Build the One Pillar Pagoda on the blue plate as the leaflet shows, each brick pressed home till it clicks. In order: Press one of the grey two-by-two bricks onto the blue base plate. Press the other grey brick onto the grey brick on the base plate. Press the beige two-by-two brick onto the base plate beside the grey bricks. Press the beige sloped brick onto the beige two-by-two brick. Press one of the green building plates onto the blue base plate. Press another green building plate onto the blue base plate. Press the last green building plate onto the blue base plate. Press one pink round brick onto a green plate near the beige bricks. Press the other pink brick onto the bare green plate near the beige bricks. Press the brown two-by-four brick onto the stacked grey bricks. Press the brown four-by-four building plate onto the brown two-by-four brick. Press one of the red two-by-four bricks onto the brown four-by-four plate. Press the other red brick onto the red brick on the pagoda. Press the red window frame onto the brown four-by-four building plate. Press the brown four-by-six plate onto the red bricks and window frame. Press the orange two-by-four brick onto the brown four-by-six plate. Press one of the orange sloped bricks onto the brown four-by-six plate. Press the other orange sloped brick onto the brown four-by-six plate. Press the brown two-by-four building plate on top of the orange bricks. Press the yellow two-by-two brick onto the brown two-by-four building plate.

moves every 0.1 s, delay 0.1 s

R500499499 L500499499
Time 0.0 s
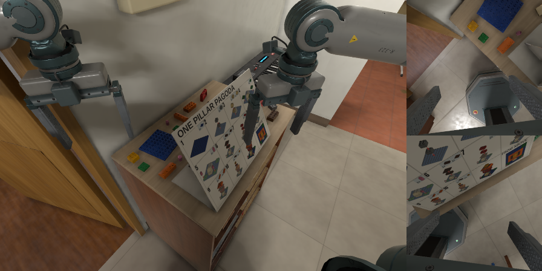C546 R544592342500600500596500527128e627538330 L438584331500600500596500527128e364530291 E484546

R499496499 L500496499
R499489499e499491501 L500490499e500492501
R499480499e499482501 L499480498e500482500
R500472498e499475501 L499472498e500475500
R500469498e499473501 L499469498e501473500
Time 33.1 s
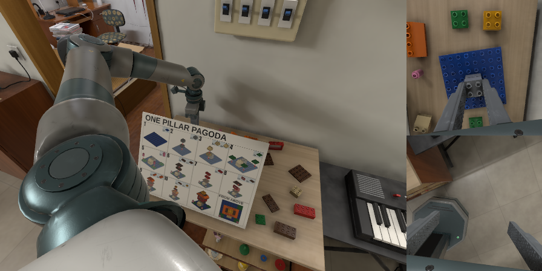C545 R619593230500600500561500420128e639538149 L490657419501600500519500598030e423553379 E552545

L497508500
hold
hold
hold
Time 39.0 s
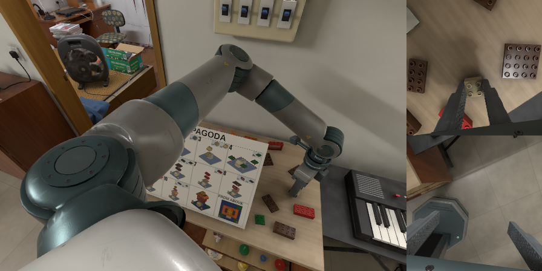C545 R618594230500600500561500420128e638539148 L584664344500600500576500565030e515559376 E552545

L461482540499510500500
L451487549499514500500e445487522
L447490551499517500500e443487519
L445492550500519500500e441490516
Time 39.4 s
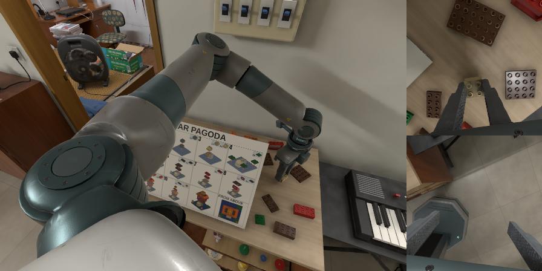C545 R618593230500600500561500420128e638538148 L571657358500600500584500555030e501553382 E552545

L444493548500520501500
L442495546501521501500
L441495544501521500500
L440494542501521500500
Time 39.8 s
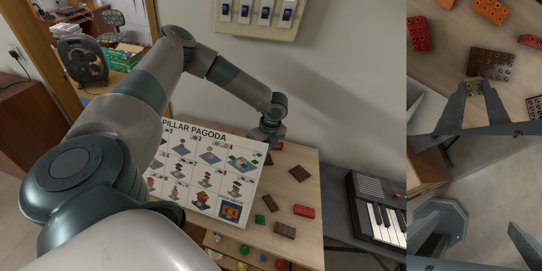C545 R618594230500600500561500420128e638538148 L552656374500600500594500533030e479551387 E552545

Re501502502 L438494540500520500500e439496500
L437494538500519501500e441497497
L436494537500517501500e441498493
L436493535500515501500e442500490
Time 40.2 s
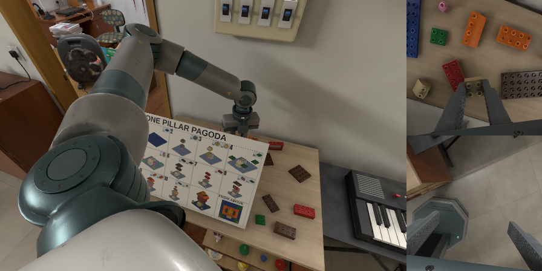C545 R618594230500600500561500420128e638539148 L530654389500600500600500510030e456550388 E552545

L434493533500514501500e441501487
L434492532500513500500e442503484
L434492530501512500500e445504482
L437498528501510500500
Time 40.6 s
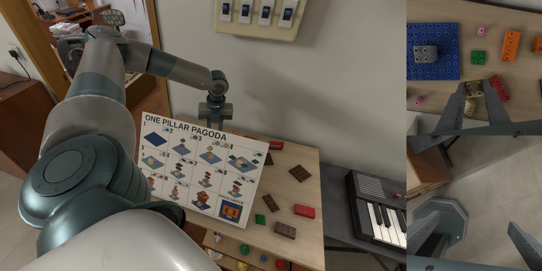C545 R618593230500600500561500420128e639539148 L508651401501600499600499493030e434549383 E552545

L442506523501509501500
L458516517500507501500
L474522510500505501500
L488518504
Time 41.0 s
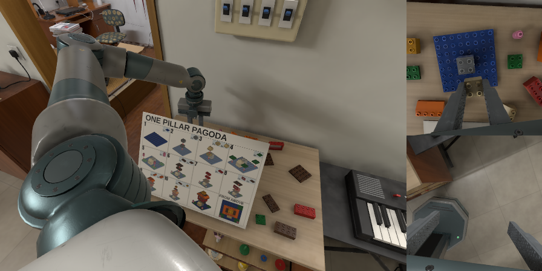C545 R619593230500600500561500420128e639539149 L490654409500600499598500482030e419552377 E552545

hold
L499501499501501500500
hold
hold
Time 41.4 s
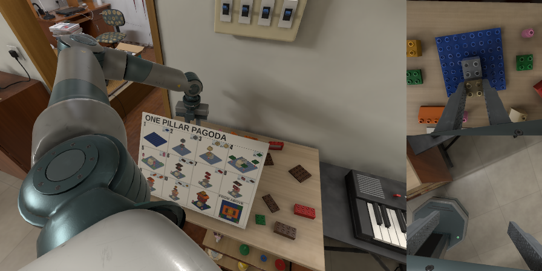C545 R619593230500600500561500420128e639539148 L488658409500600500598500481030e418553377 E552545

L500501501
L501504503
L501506503
L501506502
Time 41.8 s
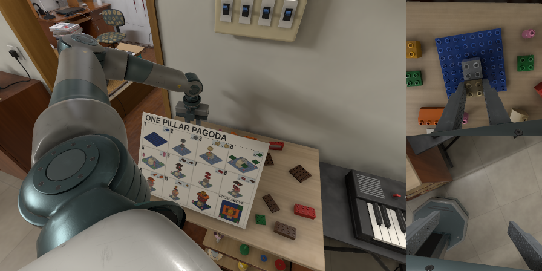C545 R619593230500600500561500420128e639539148 L488659410500600500598500480030e419553377 E552545

L500507500
L499507499
L499505499
L499502499
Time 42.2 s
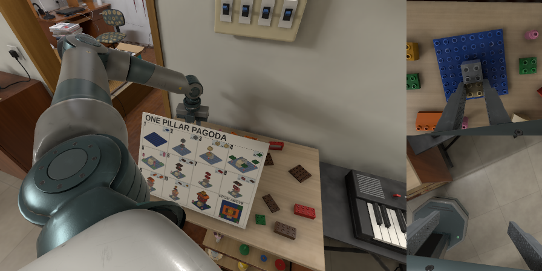C545 R619593230500600500561500420128e639539148 L488662411500600500598500480031e420553378 E552545

L500501499
L501501499
L501501500
L499501501
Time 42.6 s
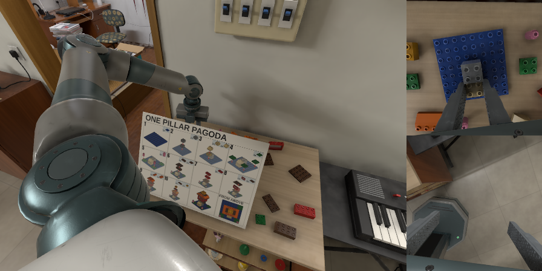C545 R619593230500600500561500420128e639539149 L488662411500600500598500480030e421554378 E552545

L498504500
L498507499
L498509499
L497511499499500501500
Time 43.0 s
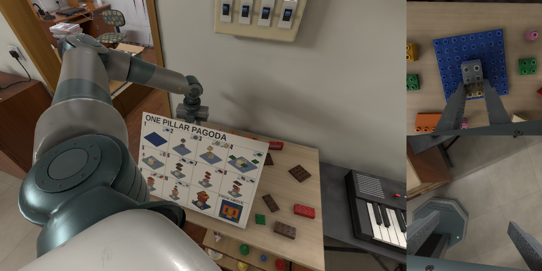C545 R619594230500600500561500420128e639539149 L488662411501600500598500480030e421554379 E552545

hold
hold
hold
hold
L498505499
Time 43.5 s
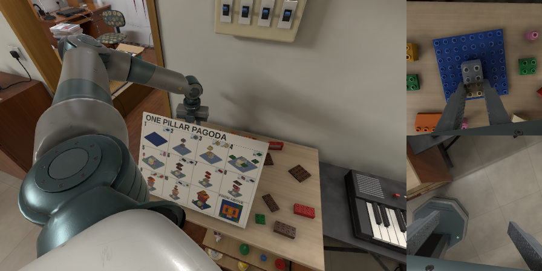C545 R619594230500600500561500420128e639539150 L488662412501600500598499480030e421554379 E552545

L500500499500500501500
L500499499
L499500499
L500500498
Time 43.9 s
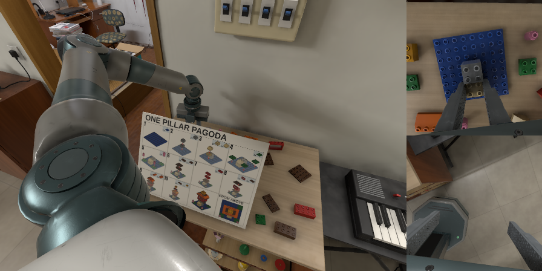C545 R619593230500600500561500420128e639539149 L488662411500600500598500480030e421554378 E552545

L501500498
L501500499
L500500501
L498500500
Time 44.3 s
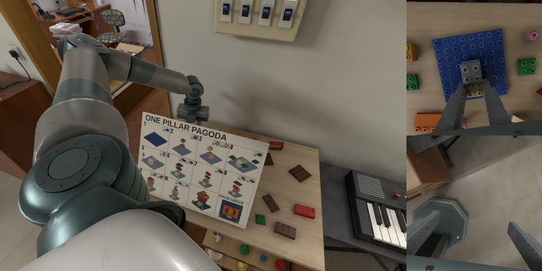C545 R619593230500600500561500420128e639539149 L489662411500600500598500480030e421554378 E552545

L497500498
L497502498
L498505498
L498508499499500500500
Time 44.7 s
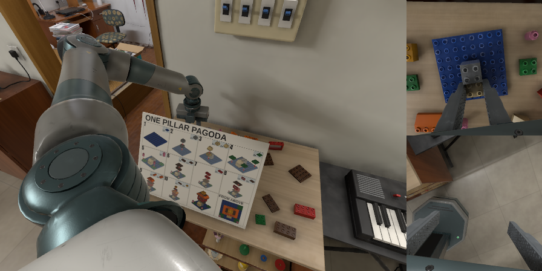C545 R619593230500600500561500420128e639539149 L488662411500600500598500480030e421554378 E552545

L498509499
hold
L498507499
hold
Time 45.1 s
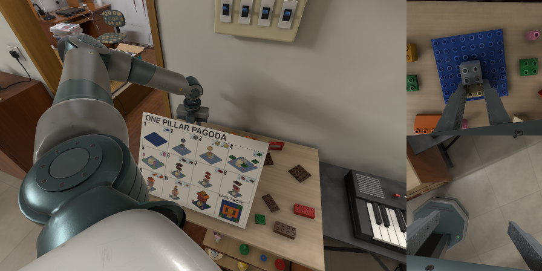C545 R619594230500600500561500420128e639539149 L488663412500600500598500480030e421554379 E552545

hold
L498503499
L498500500500500500510
L499499500
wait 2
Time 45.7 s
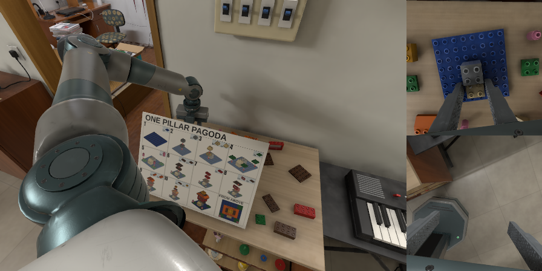C545 R619593230500600500561500420128e639539148 L488663411500600500598500480040e421554378 E552545

L500495498
L500484497
L502472495500497500500
L506464487500486500500
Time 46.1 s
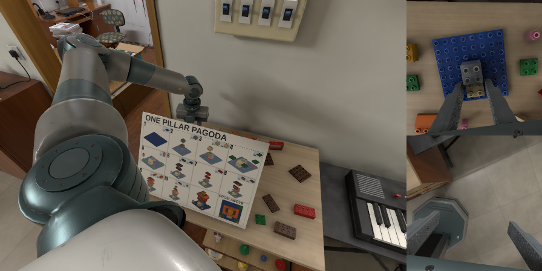C545 R619593230500600500561500420128e639539148 L488662411500600500598500480040e420554378 E552545

L511465477500472500504
L517473468500460500500
L520483462500452500504
L521492460500449500500
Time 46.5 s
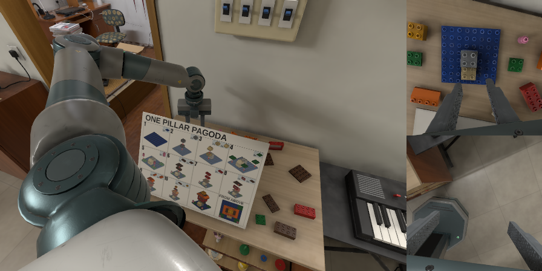C545 R619593230500600500561500420128e639539149 L491650405500600500600500507044e417553376 E552545

L521499459499448500500
L521506459499450500500
L520514460499454500500e522500511
L515521468500466500500
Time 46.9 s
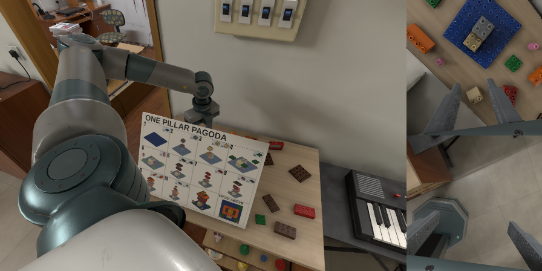C545 R619593230500600500561500420128e639539149 L499649391500600500577500563048e420553378 E552545

L509526480500479500500
L504521490
hold
hold
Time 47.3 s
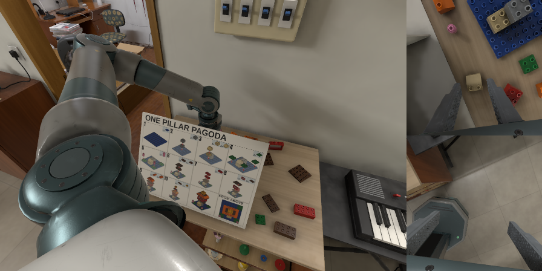C545 R619594230500600500561500420128e638539149 L503657383499600500554500584048e426554381 E552545

L500499499500500499500
L500499499
hold
hold
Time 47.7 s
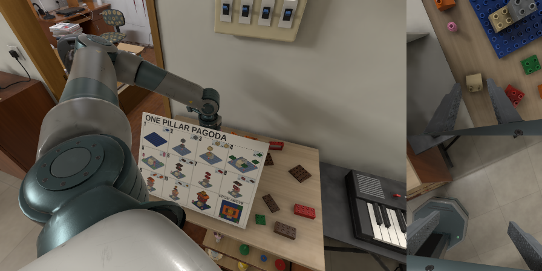C545 R619593230500600500561500420128e639539149 L503658383500600500553500585048e426554381 E552545

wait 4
L500506499
L500512499
L499515499
L499513499
